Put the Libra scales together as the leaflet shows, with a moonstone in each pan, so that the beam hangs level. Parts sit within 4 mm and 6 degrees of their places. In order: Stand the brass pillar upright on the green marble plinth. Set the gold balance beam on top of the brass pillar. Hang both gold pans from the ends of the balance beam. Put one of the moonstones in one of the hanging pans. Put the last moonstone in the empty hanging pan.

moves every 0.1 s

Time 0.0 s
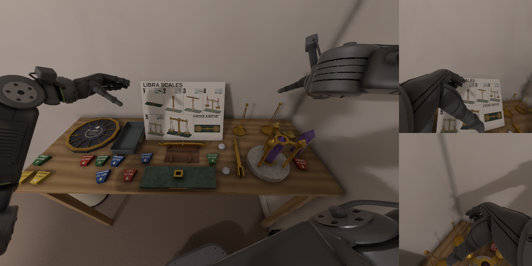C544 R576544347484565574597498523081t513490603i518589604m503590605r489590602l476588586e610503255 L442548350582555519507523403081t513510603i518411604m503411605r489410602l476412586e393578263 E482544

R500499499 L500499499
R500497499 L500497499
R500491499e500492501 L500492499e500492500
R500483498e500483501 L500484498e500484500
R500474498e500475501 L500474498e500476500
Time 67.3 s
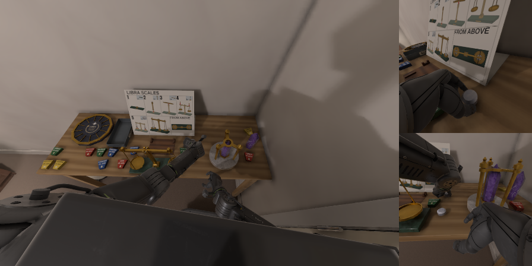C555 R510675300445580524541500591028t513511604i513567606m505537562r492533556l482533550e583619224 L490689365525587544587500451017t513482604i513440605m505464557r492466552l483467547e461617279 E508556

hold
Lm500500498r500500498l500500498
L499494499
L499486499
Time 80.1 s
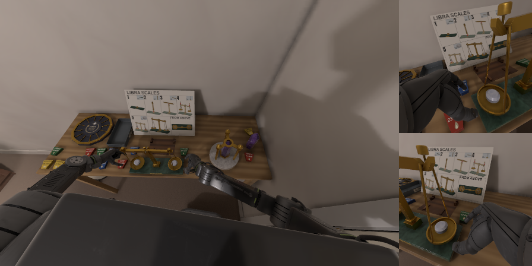C555 R485670318439579505508500600033t513508604i513571606m505537562r491534556l482533549e573619254 L395669326551586498497500400032t512491604i512430605m505463562r492466556l482467550e388592244 E508556

R525486440501517504500t500492500i500508500l501500501e519510431 L447469501500500496500t500508500i500492500
R520488445501516504500t500497500i500503500 L455473501500500496500t501503500i501497500
R515491457501513504500t500492500i500508500 L466479501500500497500t501507500i501493500
R510494472501508503500t500489499i500511499 L479486501500500498500t500504500i500496500
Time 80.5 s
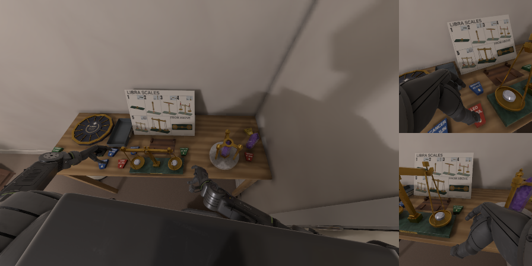C555 R492665302437576516525500597044t512501605i512578606m505537562r492534556l482533550e579621234 L379660328555584498497500400042t513498605i513423605m505463562r492467556l482467550e386589250 E508556

R506497485t500489499i500511498 L489492501t500509500i500492500
Lt500510498i500490498
R501500497500501500500 Lt500508498
R501500498 Lt500504499
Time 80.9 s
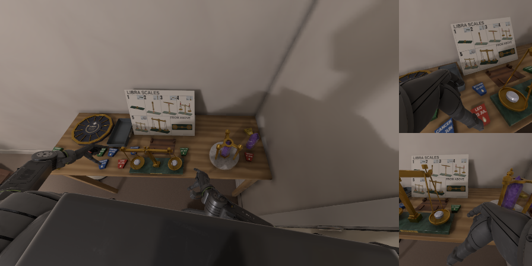C555 R493665298437575519528500596060t512490603i512589604m505537562r492534556l482533550e579621229 L376658328556583498497500400058t513509603i513413605m505463562r492467556l482467550e385588251 E508556

hold
hold
hold
hold
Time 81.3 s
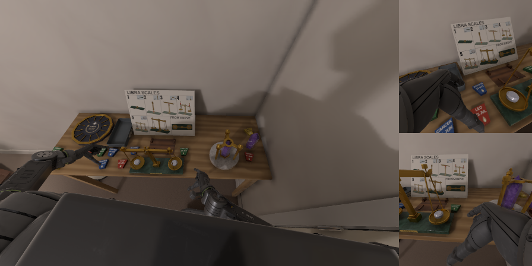C555 R494665298437576519529500596060t512490603i512589604m505537562r492534556l482533550e579621229 L376659328555583498497500400059t512510603i513414605m505463562r492467556l482467550e385588251 E508556

hold
hold
hold
hold
